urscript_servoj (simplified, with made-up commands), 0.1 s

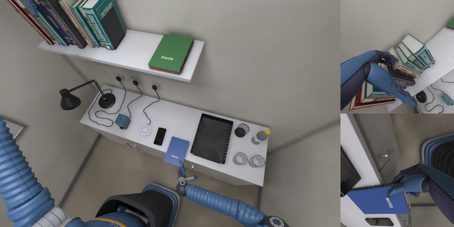R joints 71 54 -122 131 6 -53 -98, 497 -147 9, 83 48 -30, -26 -14 -96, 12, tips 15 28 145, 24 54 142, 6 55 142, -9 32 69. L joints 135 35 -89 50 91 -98 15, 773 413 952, 0 0 -100, -100 0 0, 116, tips 15 27 139, 23 -111 142, 6 -111 142, -10 -112 137. Torso joints 414. Camera 361 -256 1234, 37 24 -90, 34 -93 -11
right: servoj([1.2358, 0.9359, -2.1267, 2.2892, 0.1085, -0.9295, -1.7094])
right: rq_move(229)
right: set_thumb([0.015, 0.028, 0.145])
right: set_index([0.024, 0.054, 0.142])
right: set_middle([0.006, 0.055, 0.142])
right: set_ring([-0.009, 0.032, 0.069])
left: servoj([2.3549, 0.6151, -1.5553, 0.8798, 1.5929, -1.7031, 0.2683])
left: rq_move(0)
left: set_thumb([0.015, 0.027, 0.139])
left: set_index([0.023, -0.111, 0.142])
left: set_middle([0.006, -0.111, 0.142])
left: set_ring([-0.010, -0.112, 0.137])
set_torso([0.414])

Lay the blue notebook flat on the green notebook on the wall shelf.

right: servoj([1.2352, 0.9389, -2.1284, 2.2896, 0.0973, -0.9240, -1.7131])
right: rq_move(255)
right: set_thumb([0.017, 0.055, 0.142])
right: set_index([0.021, 0.039, 0.136])
right: set_middle([0.005, 0.041, 0.135])
right: set_ring([-0.009, 0.032, 0.065])
